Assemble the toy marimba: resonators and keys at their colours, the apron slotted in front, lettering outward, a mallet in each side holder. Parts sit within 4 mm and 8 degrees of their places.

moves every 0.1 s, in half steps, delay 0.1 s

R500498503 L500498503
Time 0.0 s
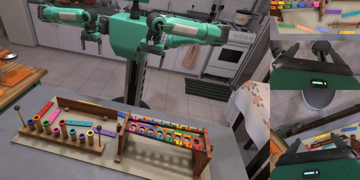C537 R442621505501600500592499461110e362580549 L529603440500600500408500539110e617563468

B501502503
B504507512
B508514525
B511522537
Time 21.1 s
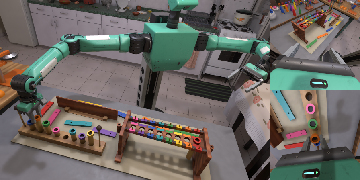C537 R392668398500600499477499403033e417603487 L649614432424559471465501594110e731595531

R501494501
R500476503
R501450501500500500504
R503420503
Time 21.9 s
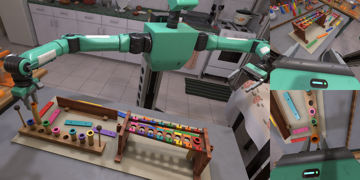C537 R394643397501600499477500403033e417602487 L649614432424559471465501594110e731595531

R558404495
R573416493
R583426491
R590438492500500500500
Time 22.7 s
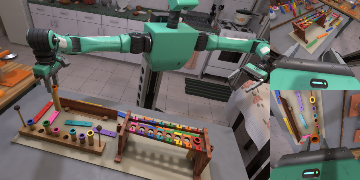C537 R424615393500600500477500403033e420600477 L649614432424559471465500594110e731595531

R561482495
R582482493e512472478 Le499500499
R603484490e517470469
R613486488
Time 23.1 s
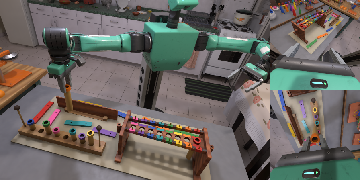C537 R442611391500600500477500403033e422596473 L649614432424559471465501594110e731595531

R611492489
R610496488
R610498488
R610502488
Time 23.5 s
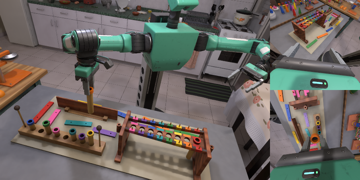C537 R467610387500600500477500403033e427591465 L649614432424559471465500594110e731595531

R610504488e537472453
R610504488
R610502488
R610504488
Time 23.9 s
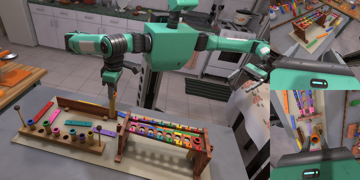C537 R491611384500600500477500403033e435586454 L649614432424559471465500594110e731595531

R610506488
R610506488
R608506490
R607506488e571480448
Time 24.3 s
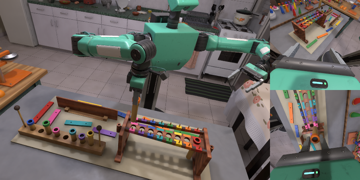C537 R516613381500600500477500403033e447582442 L649614432424559471465500594110e731595531

R608508487e574480451
R610510488e578488452
R608512490e585492453
R607512488e587494457
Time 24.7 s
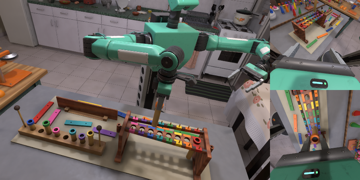C537 R540615378500600500477500403033e463578431 L649614432424559471465500594110e731595531

R607514488e593496459
R605518487e593500465
R601524489e592504469
R594532490e588510474
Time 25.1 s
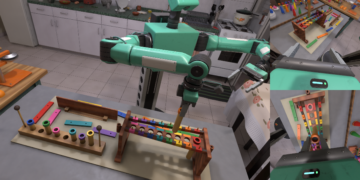C537 R564619374500600500477500403033e483577423 L649614432424559471465500594110e731595531

R580536491
R547534496
R517526499
R501514501
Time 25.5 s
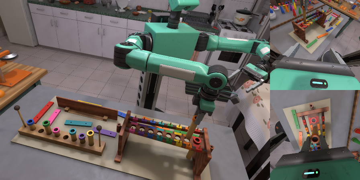C537 R579627372500600500477500403033e498580418 L650614432424558471465500594110e731595531

hold
hold
hold
hold
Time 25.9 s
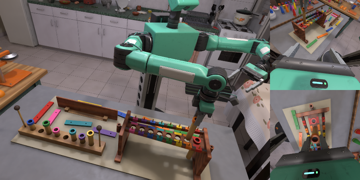C537 R580628372500600500477500403033e498581418 L649614432424559471465501594110e731595531

R496498502
R493498502
R493498502
hold
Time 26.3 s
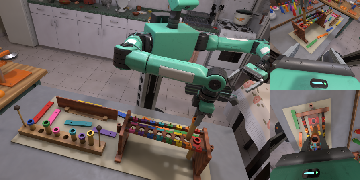C537 R579628372500600500477500403033e498581418 L649614432424558471465500594110e731595531

hold
R499504501501500499500
R499516501
R497536500
R496554502
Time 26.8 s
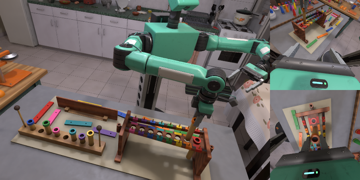C537 R579630372501600500477501403033e498582418 L649614432424558471465500594110e731595531

R497572503
R499582501
R499584501
R497578503
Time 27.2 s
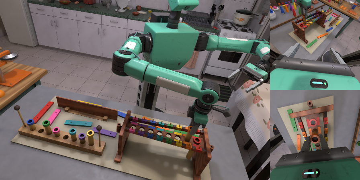C537 R579645372501600501477501403033e497589417 L649614432424559471465500594110e731595531

R497558503
R499534501
R499514501
hold
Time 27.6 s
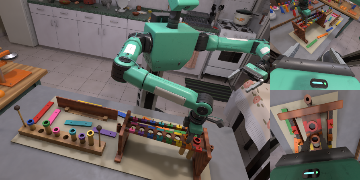C537 R579659372501600500477501403033e497596416 L649614432424559471465500594110e731595531

hold
R497498503500500500510
R497498503500500500505
hold
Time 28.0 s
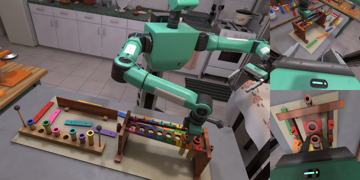C537 R579659372501600500477501403038e497596416 L649614432424559471465501594110e731595531

hold
R499494501
R499478501e504484501
R499458501
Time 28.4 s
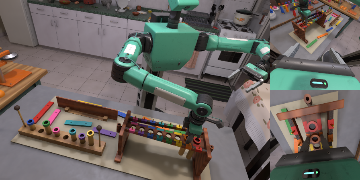C537 R579659372501600501477501403038e497596416 L649614432424559471465500594110e731595531

R496448502
R487448502500500500512
R459462504
R430476507
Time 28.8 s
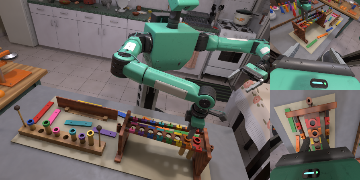C537 R577648372501600500477500403049e496590417 L649614432424558471465500594110e731595531

R404484508
R393488509
R392490510
R393492509
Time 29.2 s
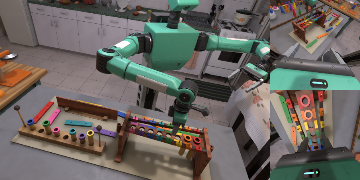C537 R556645374501600500477500403050e479589422 L649614432424559471465501594110e731595531

R393492509
R393494509e424502543
R392494510e426502547
R392494510e430508548
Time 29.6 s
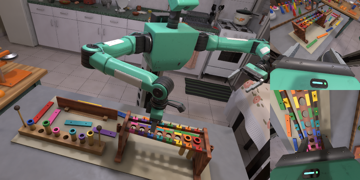C537 R532644376501600500477500403050e460590431 L649614432424558471465500594110e731595531

R393494509e439506547
R393496509
R393494509
R393494509
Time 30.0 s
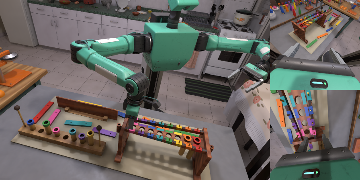C537 R508643378501600500477501403050e445592443 L649614432424559471465500594110e731595531

R393496509
R393498509
R394508510
R397520510
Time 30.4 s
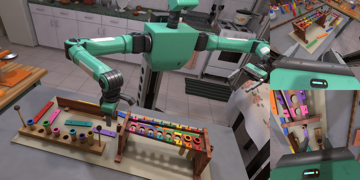C537 R484643379501600500477501403050e433595455 L649614432424559471465501594110e731595531

R407540508
R420558506
R442572505
R466576505
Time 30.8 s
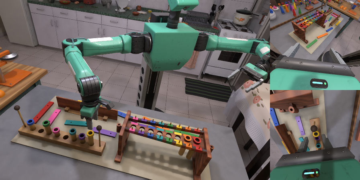C537 R465654381501600500477501403050e427599464 L649614432424559471465501594110e731595531

R483560504e500504503
R495536503e503500497
R500514503e503498497
R503502503
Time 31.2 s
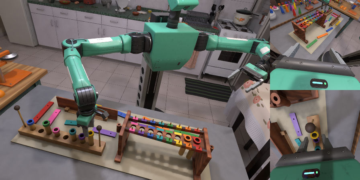C537 R461666381501600500477501403050e426601466 L649614432424559471465500594110e731595531

hold
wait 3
R503498503
hold
R503496503
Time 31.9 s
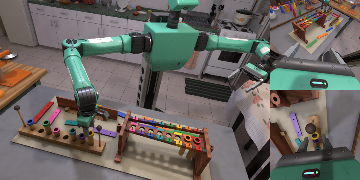C537 R462666381501600500477501403050e426601466 L649614432424559471465500594110e731595531

hold
hold
hold
R500512503
R500526503499500501500
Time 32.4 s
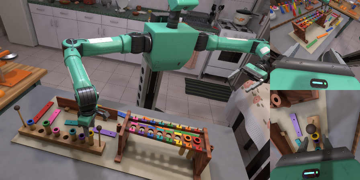C537 R462666381501600500477501403050e426601466 L649614432424559471465500594110e731595531

R500528503
R501520501
R500510503
R500502503
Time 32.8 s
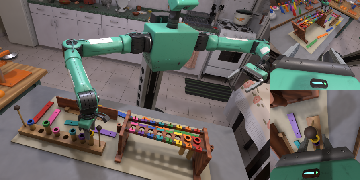C537 R462671381500600500477500403050e426602466 L649614432424559471465500594110e731595531

hold
R500498503499500499476
hold
hold
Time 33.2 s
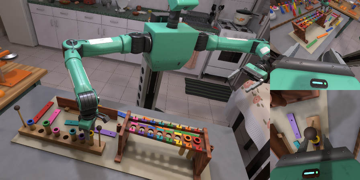C537 R462672381500600500477500403047e426602466 L649614432424559471465500594110e731595531

hold
R501494501
R501476501
R501454501500500500504
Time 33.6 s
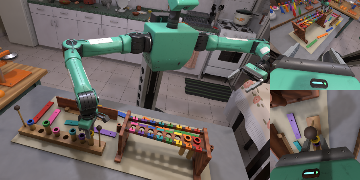C537 R462672381501600499477500403033e426602466 L649614432424559471465500594110e731595531

R500426503
R500402503
R500392503
R501390501
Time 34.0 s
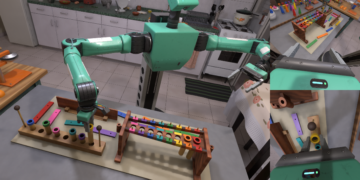C537 R462657381501600499477499403033e425600467 L649614432424559471465500594110e731595531

R501390501
R504392501e513476479
R518398500500500503500e517470475
R538406499e522466469
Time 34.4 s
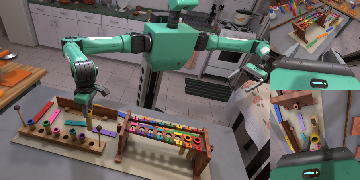C537 R462633381501600499477500403033e426596465 L649614432424559471465500594110e731595531

R566426498e530472457
R588448498e534472456
R602470497e540478450
R605482497e541480451
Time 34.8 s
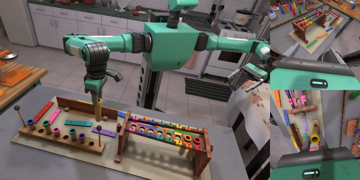C537 R476617380500600500477500403033e432590457 L649614432424559471465501594110e731595531

R606494498e544480451
R607498497e548478452
R606500495
R606502495
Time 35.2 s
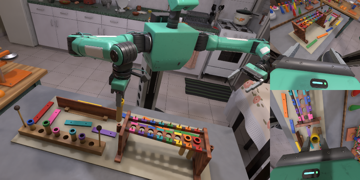C537 R499615379500600500477500403033e442585447 L649614432424559471465500594110e731595531

R607504497
R606504498
R605504497
R605508497500500497500
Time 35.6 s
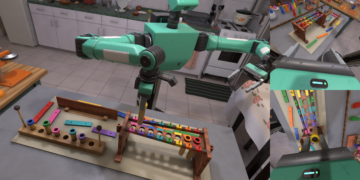C537 R523616377500600500477500403033e455582436 L649614432424559471465500594110e731595531

R605512497e576488457
R603514496
R602518497
R599528497
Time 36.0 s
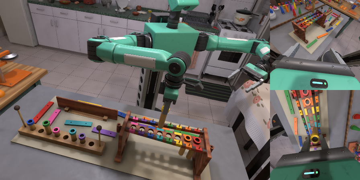C537 R547618376500600500477500403033e471580427 L649614432424559471465501594110e731595531

R586540497
R569548498
R540542501
R514530502
